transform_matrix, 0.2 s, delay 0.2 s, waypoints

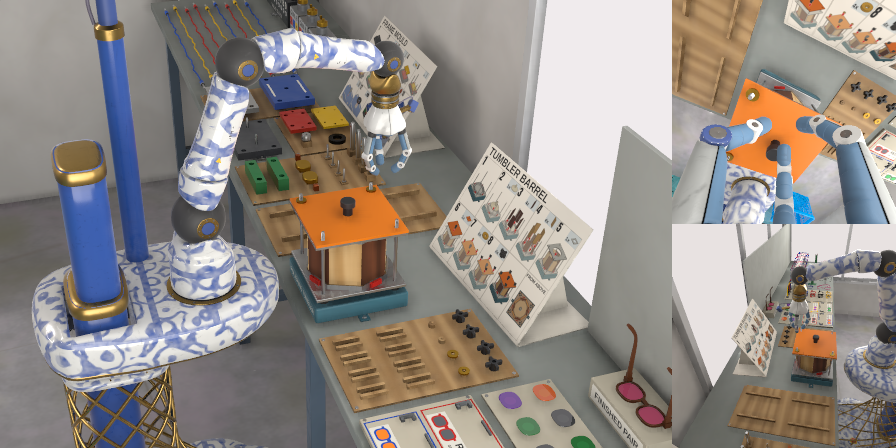R 488 55 295, 0 0 -100, -7 -100 0, 33, tips 0 -25 146, 21 12 147, -21 13 147. Base. Camera -224 -1748 1349, 27 80 -53, 95 -32 0
matrix: 0.997 -0.072 0.002 0.488 -0.072 -0.997 -0.004 0.055 0.002 0.003 -1.000 0.295; gripper: 0.033; thumb: 0.000 -0.025 0.146; index: 0.021 0.012 0.147; middle: -0.021 0.013 0.147
base: 0.000 0.000 0.000

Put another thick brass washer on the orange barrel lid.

matrix: 0.998 -0.063 -0.001 0.500 -0.063 -0.998 0.002 -0.053 -0.001 -0.002 -1.000 0.255; middle: -0.021 0.012 0.147
